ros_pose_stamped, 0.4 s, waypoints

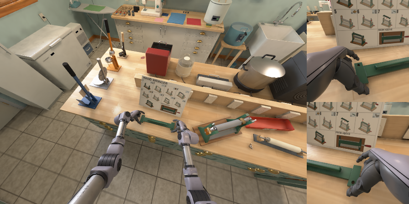R 489 -176 25, 14 53 -83, 94 -33 -5, 58, tips 15 -4 124, 25 96 126, 5 43 74, -11 40 65, -27 37 60. L 564 108 22, -15 -54 -83, -98 19 6, 59, tips 15 4 124, 25 -97 126, 5 -43 74, -11 -40 66, -27 -37 59. Base. Head 0 60. Camera 227 0 902, 50 0 -87, 0 -100 0
right_pose: {position: {x: 0.4885, y: -0.1759, z: 0.0248}, orientation: {x: -0.785, y: -0.549, z: -0.218, w: 0.187}}
right_gripper: {position: 0.0582}
right_thumb: {thumb_x: 0.0149, thumb_y: -0.0036, thumb_z: 0.1244}
right_index: {index_x: 0.0250, index_y: 0.0959, index_z: 0.1257}
right_middle: {middle_x: 0.0050, middle_y: 0.0431, middle_z: 0.0737}
right_ring: {ring_x: -0.0113, ring_y: 0.0401, ring_z: 0.0655}
right_little: {little_x: -0.0270, little_y: 0.0375, little_z: 0.0596}
left_pose: {position: {x: 0.5639, y: 0.1075, z: 0.0216}, orientation: {x: 0.615, y: -0.732, z: 0.165, w: 0.243}}
left_gripper: {position: 0.0591}
left_thumb: {thumb_x: 0.0151, thumb_y: 0.0042, thumb_z: 0.1245}
left_index: {index_x: 0.0250, index_y: -0.0966, index_z: 0.1258}
left_middle: {middle_x: 0.0050, middle_y: -0.0432, middle_z: 0.0743}
left_ring: {ring_x: -0.0113, ring_y: -0.0402, ring_z: 0.0660}
left_little: {little_x: -0.0270, little_y: -0.0372, little_z: 0.0592}
base: {forward: 0.0000, left: 0.0000, turn_left: 0.000}
head: {pan: 0.000, tilt: 1.048}

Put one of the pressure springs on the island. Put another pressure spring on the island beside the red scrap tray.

right_pose: {position: {x: 0.4964, y: -0.1729, z: 0.0801}, orientation: {x: -0.750, y: -0.605, z: -0.209, w: 0.163}}
right_gripper: {position: 0.0361}
right_thumb: {thumb_x: 0.0149, thumb_y: 0.0130, thumb_z: 0.1244}
right_index: {index_x: 0.0235, index_y: 0.0796, index_z: 0.1257}
right_middle: {middle_x: 0.0050, middle_y: 0.0432, middle_z: 0.0738}
right_ring: {ring_x: -0.0116, ring_y: 0.0404, ring_z: 0.0649}
right_little: {little_x: -0.0270, little_y: 0.0375, little_z: 0.0597}
left_pose: {position: {x: 0.5654, y: 0.1091, z: 0.0719}, orientation: {x: 0.595, y: -0.755, z: 0.160, w: 0.224}}
left_gripper: {position: 0.0372}
left_thumb: {thumb_x: 0.0152, thumb_y: -0.0122, thumb_z: 0.1246}
left_index: {index_x: 0.0235, index_y: -0.0805, index_z: 0.1258}
left_middle: {middle_x: 0.0050, middle_y: -0.0432, middle_z: 0.0745}
left_ring: {ring_x: -0.0115, ring_y: -0.0404, ring_z: 0.0654}
left_little: {little_x: -0.0273, little_y: -0.0375, little_z: 0.0586}
base: {forward: 0.0000, left: -0.0002, turn_left: 0.000}
